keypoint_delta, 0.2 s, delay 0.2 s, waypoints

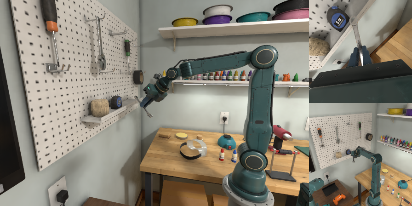R -53 150 707, -63 70 34, 67 28 68, 12. Camera 509, 0 20 98, 100 -1 0

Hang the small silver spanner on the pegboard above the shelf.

R498444450479474495455465485
